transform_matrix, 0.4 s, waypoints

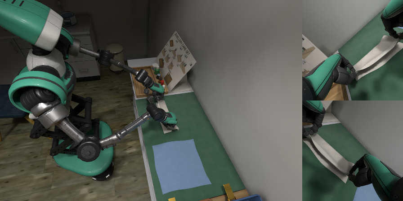R 609 -271 65, -1 -1 -100, 98 19 -1, 0, tips 15 39 123, 17 53 124, 6 45 63, -10 43 56, -22 42 51. L 601 -76 70, 1 -1 -100, -100 10 -1, 0, tips 16 -43 122, 16 -57 125, 6 -45 63, -10 -43 56, -22 -42 51. Base. Camera 373 -729 863, 18 62 -76, 98 -22 5
right matrix: -0.187 0.982 -0.009 0.609 0.982 0.187 -0.010 -0.271 -0.008 -0.010 -1.000 0.065; gripper: 0.000; thumb: 0.015 0.039 0.123; index: 0.017 0.053 0.124; middle: 0.006 0.045 0.063; ring: -0.010 0.043 0.056; little: -0.022 0.042 0.051
left matrix: -0.099 -0.995 0.009 0.601 -0.995 0.099 -0.014 -0.076 0.013 -0.010 -1.000 0.070; gripper: 0.000; thumb: 0.016 -0.043 0.122; index: 0.016 -0.057 0.125; middle: 0.006 -0.045 0.063; ring: -0.010 -0.043 0.056; little: -0.022 -0.042 0.051
base: 0.000 0.000 0.000

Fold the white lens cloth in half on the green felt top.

right matrix: -0.187 0.982 -0.013 0.563 0.982 0.187 -0.008 -0.271 -0.006 -0.014 -1.000 0.027; thumb: 0.016 0.052 0.118; index: 0.019 0.041 0.119; middle: 0.006 0.044 0.063; ring: -0.011 0.043 0.056; little: -0.021 0.041 0.052
left matrix: -0.100 -0.995 0.005 0.557 -0.995 0.100 -0.013 -0.076 0.013 -0.006 -1.000 0.033; thumb: 0.017 -0.054 0.118; index: 0.019 -0.043 0.120; middle: 0.006 -0.044 0.063
